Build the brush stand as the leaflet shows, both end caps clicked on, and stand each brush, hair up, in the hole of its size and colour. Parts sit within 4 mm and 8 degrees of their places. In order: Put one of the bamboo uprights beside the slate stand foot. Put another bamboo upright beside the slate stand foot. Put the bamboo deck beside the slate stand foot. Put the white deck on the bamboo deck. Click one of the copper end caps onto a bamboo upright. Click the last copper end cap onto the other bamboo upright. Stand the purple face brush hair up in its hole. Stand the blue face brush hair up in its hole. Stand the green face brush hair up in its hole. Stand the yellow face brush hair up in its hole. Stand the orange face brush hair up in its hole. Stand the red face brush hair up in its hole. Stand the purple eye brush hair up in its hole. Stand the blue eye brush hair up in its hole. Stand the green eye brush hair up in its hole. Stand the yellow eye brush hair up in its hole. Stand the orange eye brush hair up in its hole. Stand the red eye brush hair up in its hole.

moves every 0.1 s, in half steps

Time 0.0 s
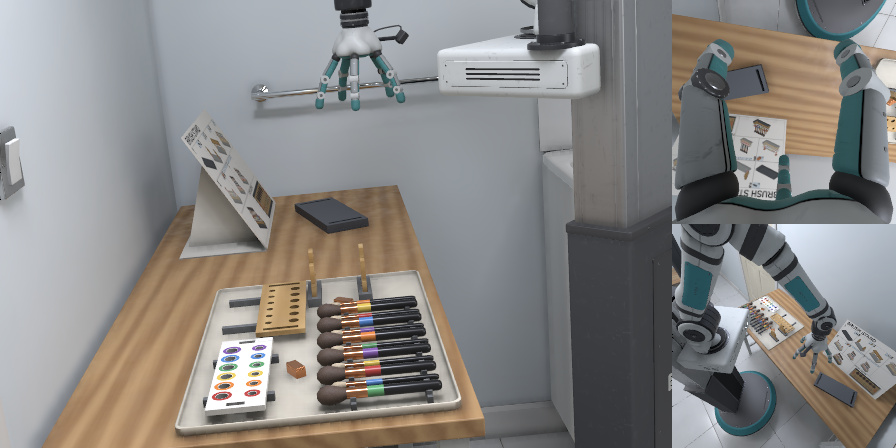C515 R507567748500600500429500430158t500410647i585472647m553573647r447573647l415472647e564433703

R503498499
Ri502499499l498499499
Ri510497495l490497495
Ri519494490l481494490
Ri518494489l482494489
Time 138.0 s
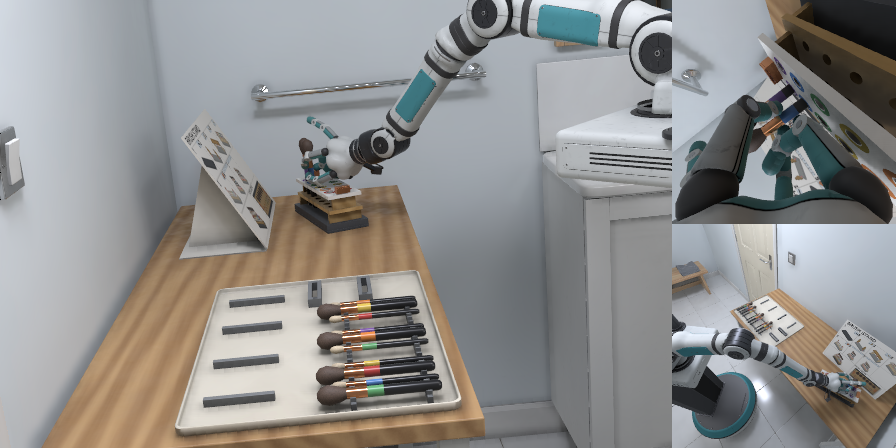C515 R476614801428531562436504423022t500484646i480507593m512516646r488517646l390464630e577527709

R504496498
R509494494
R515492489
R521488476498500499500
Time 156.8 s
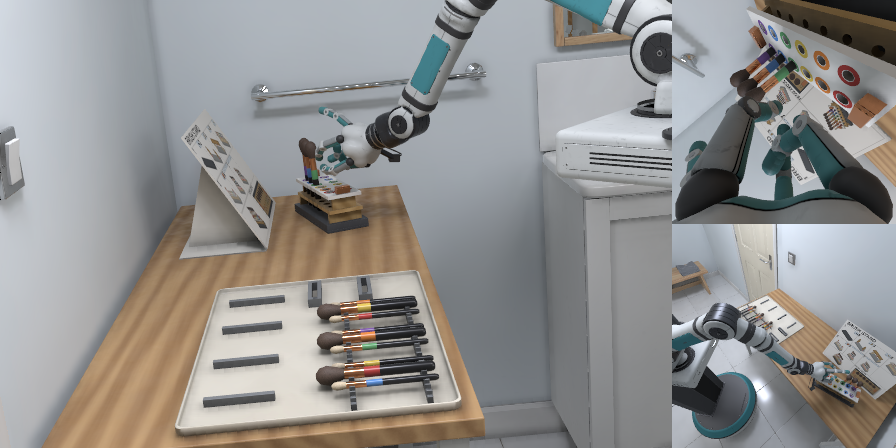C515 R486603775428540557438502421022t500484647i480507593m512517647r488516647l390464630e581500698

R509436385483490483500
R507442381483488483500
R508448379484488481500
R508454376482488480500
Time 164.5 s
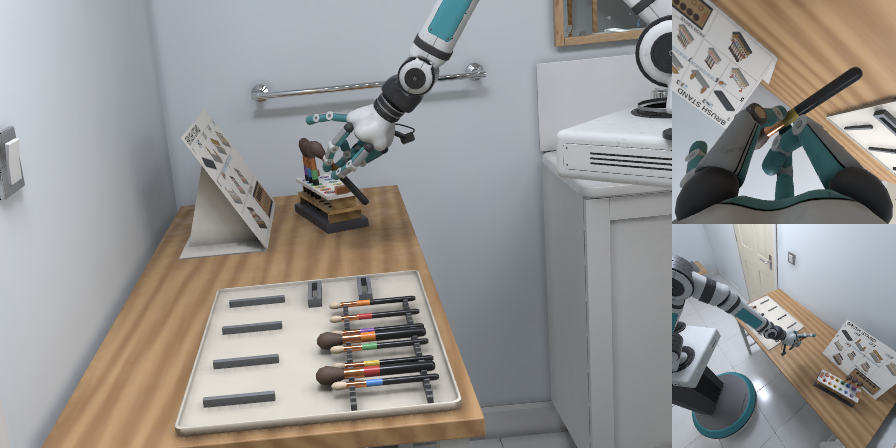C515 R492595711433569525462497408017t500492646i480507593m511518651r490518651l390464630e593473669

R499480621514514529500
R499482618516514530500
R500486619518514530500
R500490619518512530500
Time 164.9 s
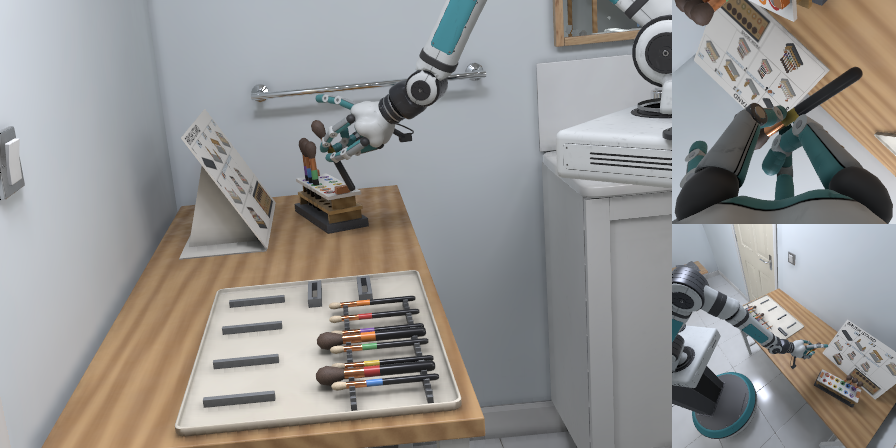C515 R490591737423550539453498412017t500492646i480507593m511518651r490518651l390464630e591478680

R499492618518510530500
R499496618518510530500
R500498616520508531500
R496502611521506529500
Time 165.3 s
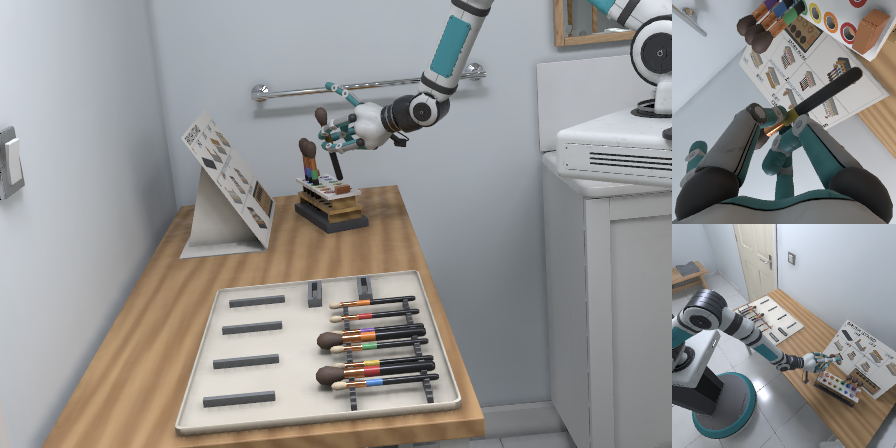C515 R489590766417523550448499415017t500492646i480507593m511518651r490518651l390464630e586490694

R493506602521506526500
R485514585517506521500
R482518565511504515500
R476520542506502509500
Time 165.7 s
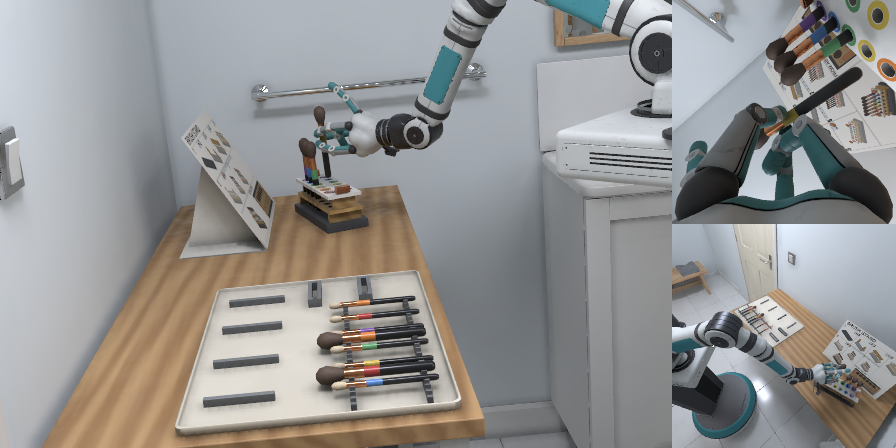C515 R485593783416506554446500416017t500492646i480507593m511518651r490518651l390464630e582506705

R476518525
R481514514
R489508509
R495504504
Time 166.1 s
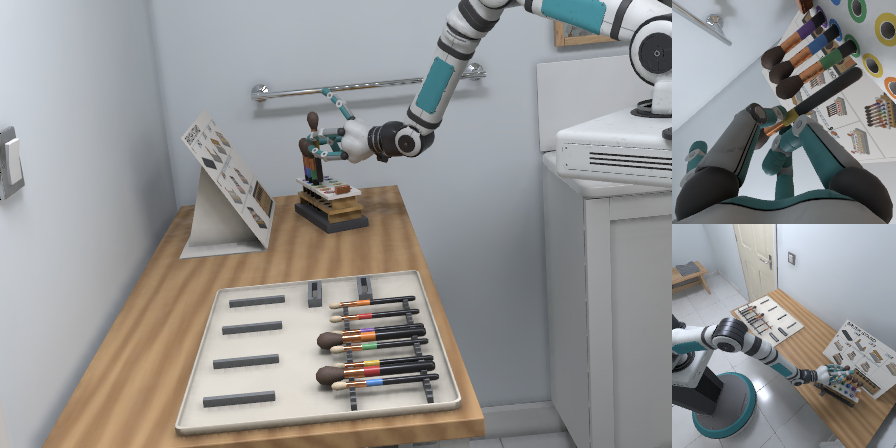C515 R481596786416505555445500416017t500492646i480507593m511518651r490518651l390464630e580513707

hold
hold
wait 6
R504502501498500503500
R506506502495500504500
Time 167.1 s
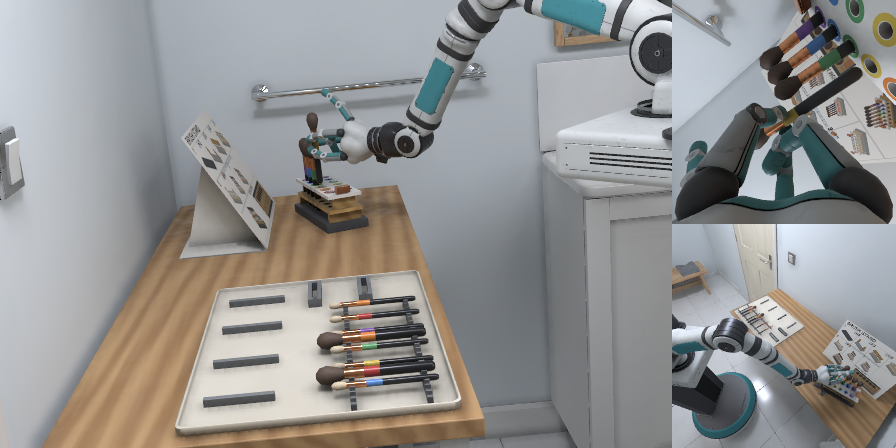C515 R481596786416505555445500416017t500492646i480507593m511518651r490518651l390464630e580514707

R506512502495500504500
R503516502496500502500
R502526501
R503532499
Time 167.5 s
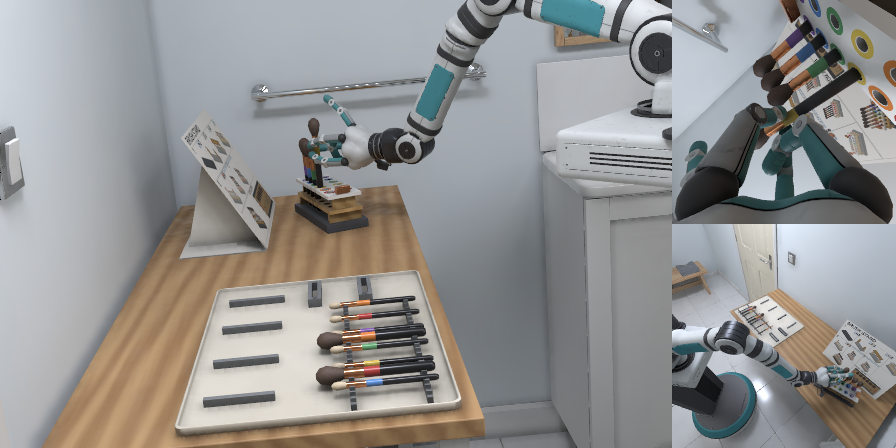C515 R481601787416506554445496416017t500492646i480507593m511518651r490518651l390464630e579517708

R503536499496500495500
R503532499492500490500
R502530501486500478500
R502526501478500468500
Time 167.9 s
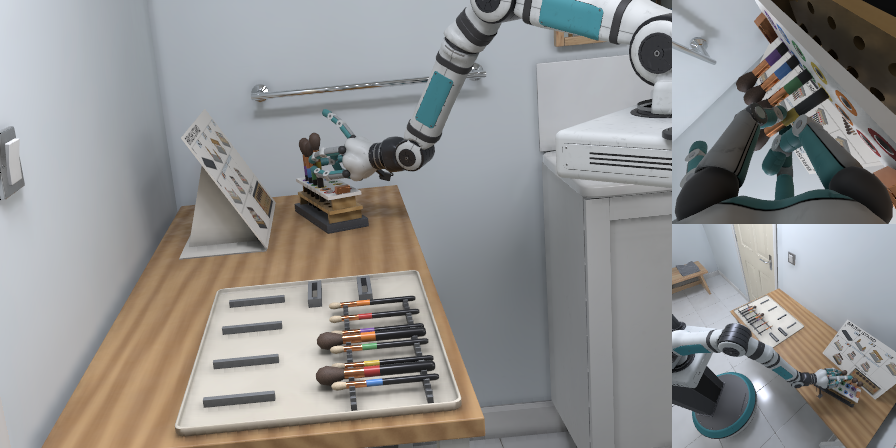C515 R481609787417516554445496417017t500492646i480507593m511518651r490518651l390464630e579519708

R502516501478500468500
R503510499484500474500
R503506499491500484500
hold
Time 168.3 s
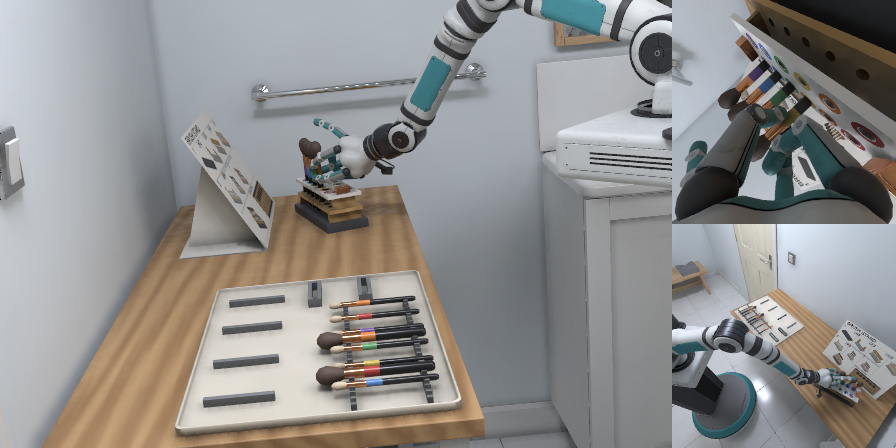C515 R481613787422537551444496417017t500493646i480507593m511518651r489518651l390464630e580514707

hold
hold
hold
Rt500496500m504501500r496501500
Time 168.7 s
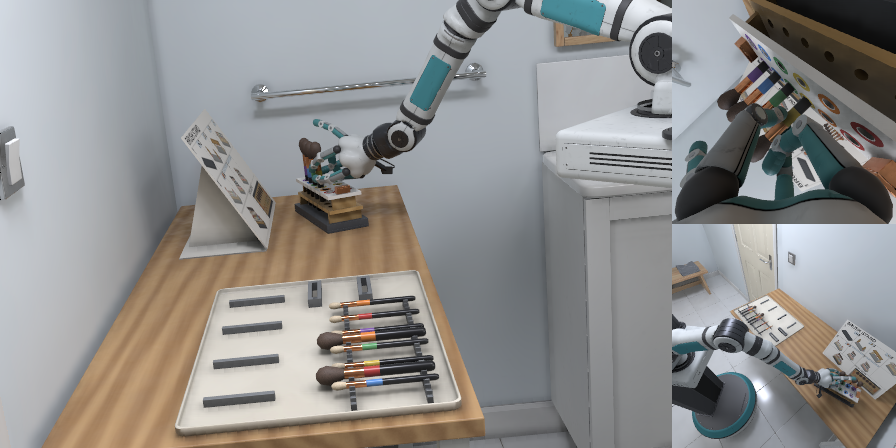C515 R481613787422537551444496417017t500493646i480507593m511519651r489518651l390464630e580514707

Rm506500500r495500500
Rt500496500m506499500r494500500
Rt500496500m505500500r497502500
Rm501503500r499503500
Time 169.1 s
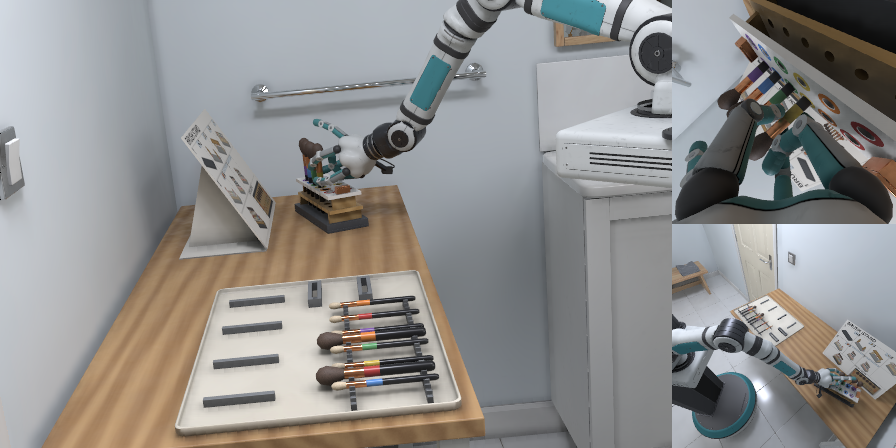C515 R481613787422537551444496417025t500488646i480507593m518518651r484518651l390464630e580514707

Rm498503500r500503500
Rt500498501m497501499r501502499
hold
Rt500498501m498499499r502499499
Rm499499499r502498499
Rm499499499r502498499
Rm499499499r501499499
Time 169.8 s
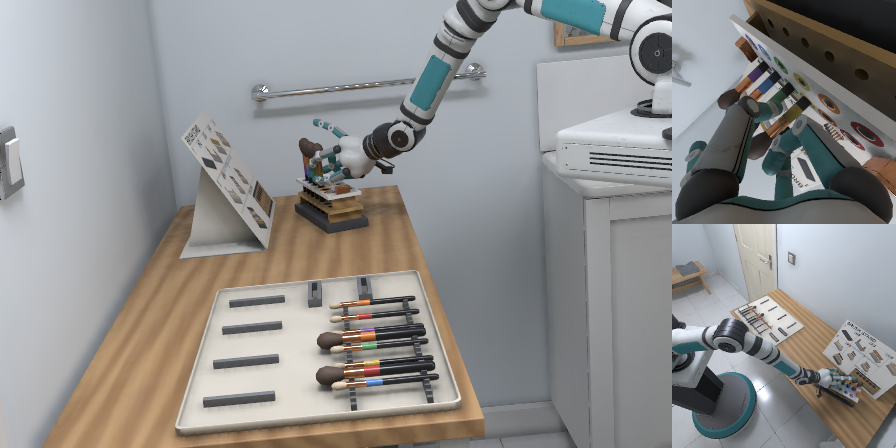C515 R481613787422537551444497417026t500484647i480507593m514519649r486519649l390464630e580514707

R503496499m499499499r501499499
R508494496m499499499r501499499
R515492489m499499499r501499499
R525488478498500499500m499499499r501499499
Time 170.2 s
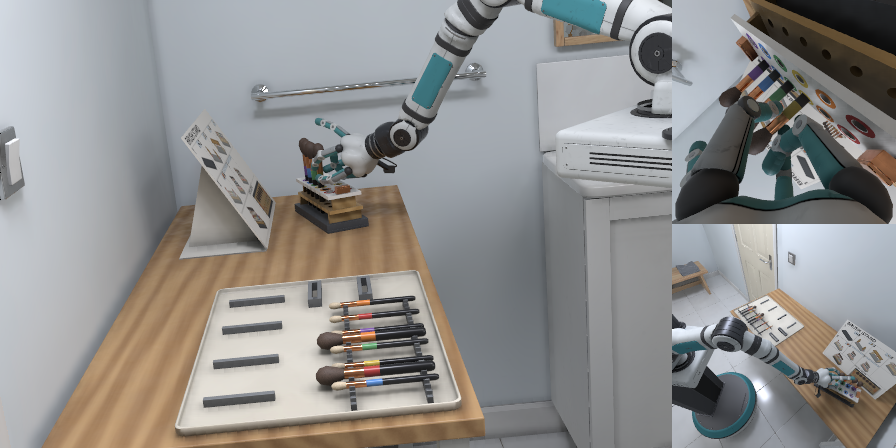C515 R482612786422537551444497417024t500484647i480507593m513518648r487518648l390464630e580512706

R530480467497500498500m499499499r501499499
R529466447495498497500m499499499r501499499
R525456425493498493500
R517448405489496488500
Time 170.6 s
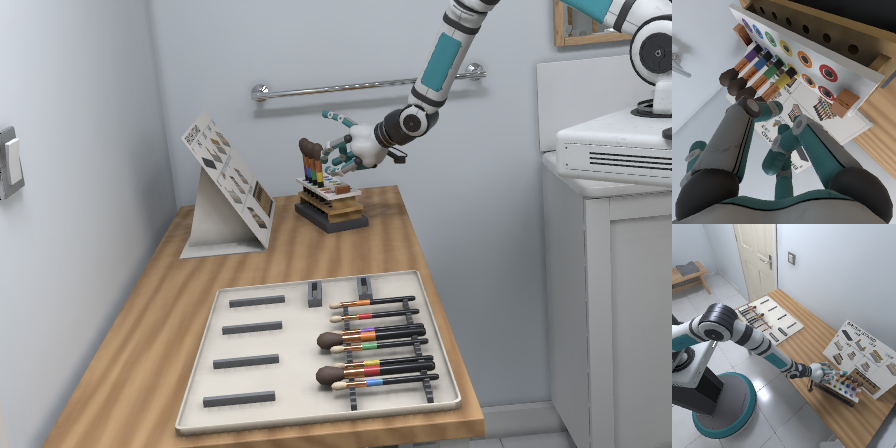C515 R488606775423542549445495417022t500484647i480507593m512517647r488517647l390464630e583500701

R511442393487494484500
R506442385487494484500
R504446381487494484500
R504452379488492482500
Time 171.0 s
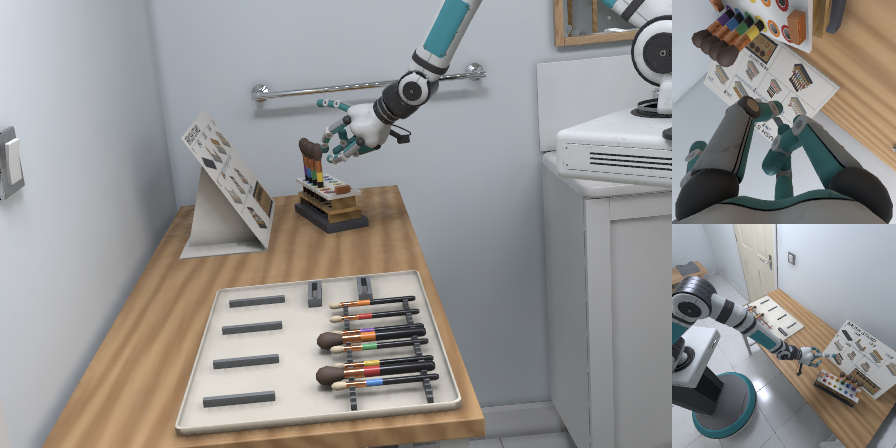C515 R490594748428556541448494415022t500484647i480507593m512517647r488517647l390464630e589483686

R505456377488490482500
R506462375488488482500
R505466372488488482500
R504472371488488482500
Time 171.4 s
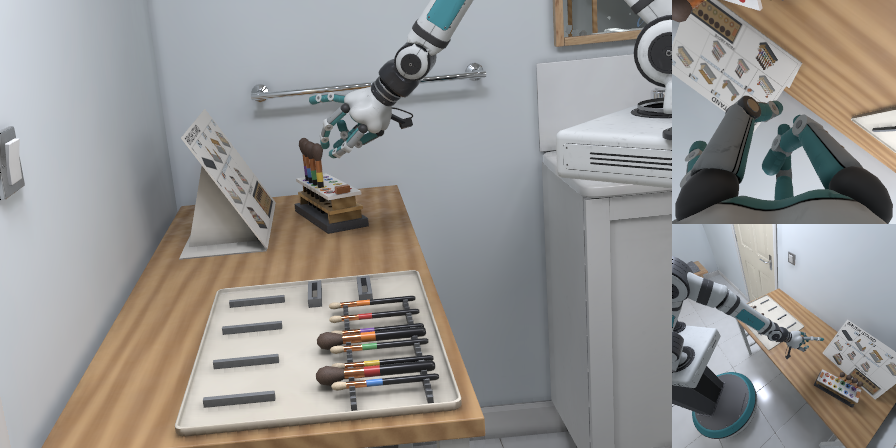C515 R491587721433568530454494412022t500484647i480507593m512517647r488517647l390464630e596472672

R505478370490488483500
R505484370490486483500
R504490367489486480500
R503496366490486479500
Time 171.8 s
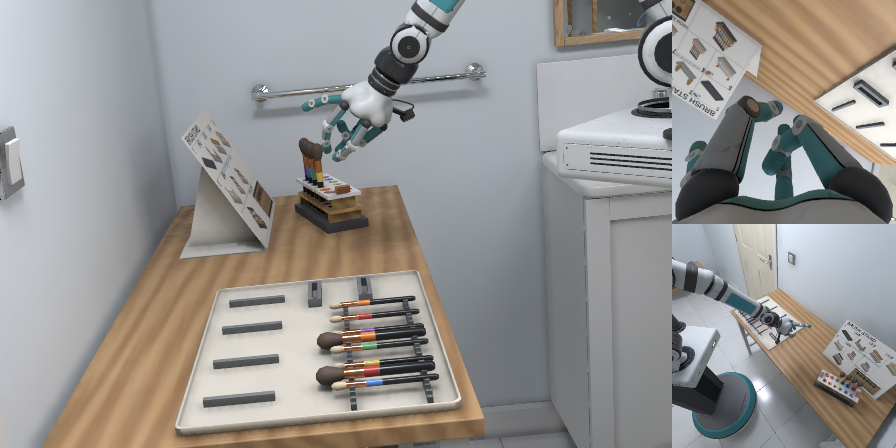C515 R493584693440578519461493408022t500484647i480507593m512517647r488517647l390464630e602467661

R503504366490484479500
R504510367491484477500
R503516369493484475500
R504520371493484475500
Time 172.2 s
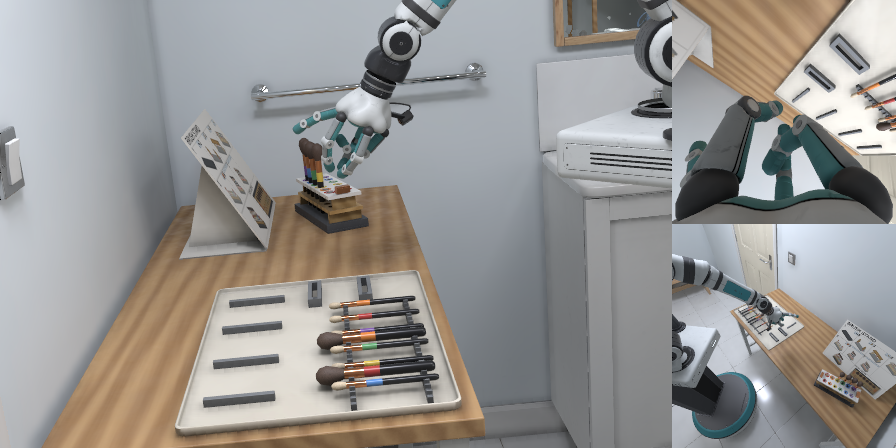C515 R494587665453588509471494405022t500484647i480507593m512517647r488517647l390464630e601466654

R505526372493482475500
R504532374494482477500
R503538376495484475500
R504542379497484473500
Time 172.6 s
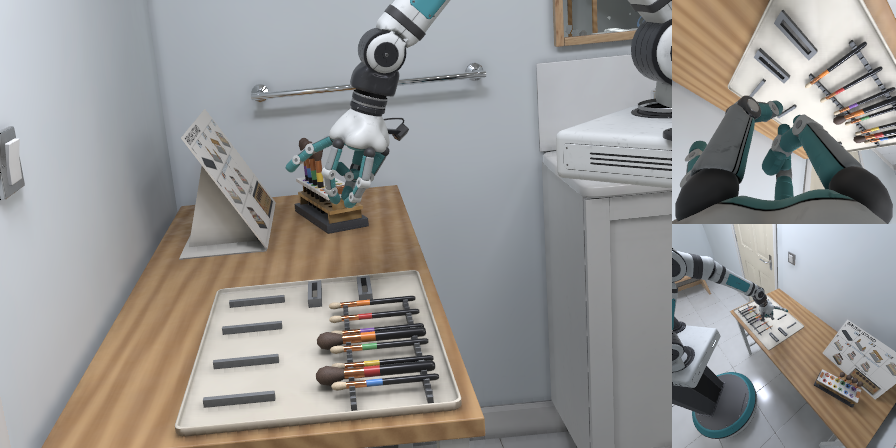C515 R495595638470595502481496402022t500484647i480507593m512517647r488517647l390464630e594470646

R504546381498484474500
R503550383497486476500
R505554384499486477500
R505558387500486476500
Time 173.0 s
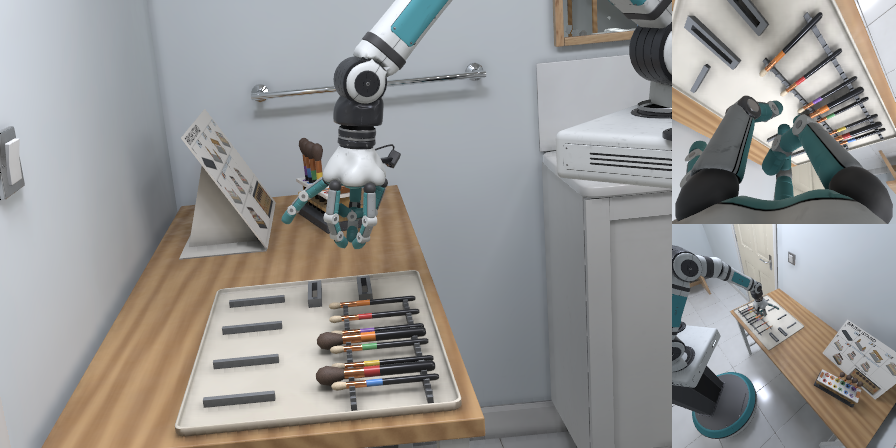C515 R496607613488599499492498400022t500484647i480507593m512517647r488517647l390464630e582479635

R505562391500486478500
R504566399501488481500
R505566409501490484500
R503558429499492487500
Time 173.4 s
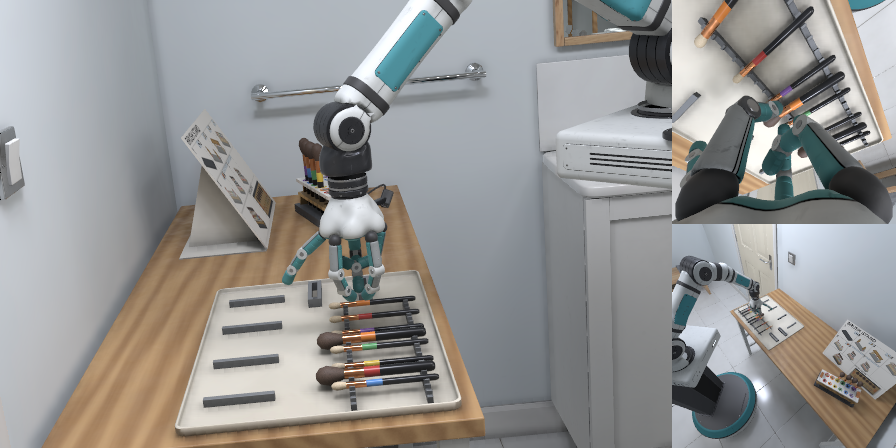C515 R497621592502600501500501400022t500484647i480507593m512517647r488517647l390464630e572494623

R502548451498494492500
R503534475
R504522491
R501508498500500500500
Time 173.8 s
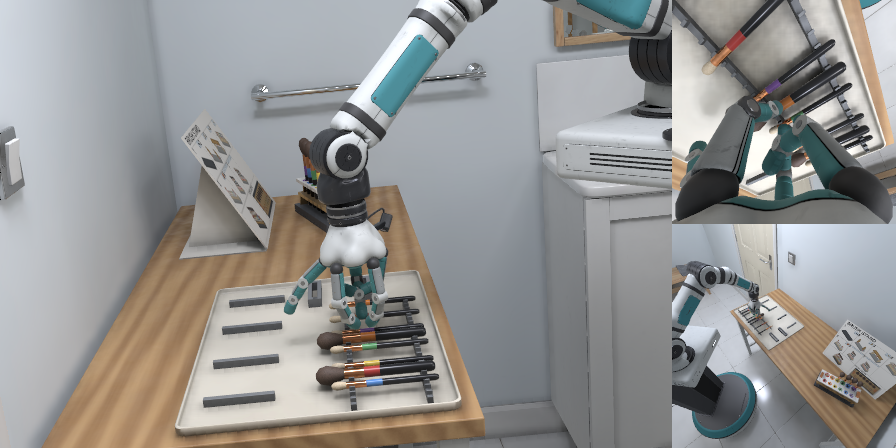C515 R497628587505600500502500400022t500484647i480507593m512517647r488517647l390464630e568502619

hold
R502498501
hold
hold
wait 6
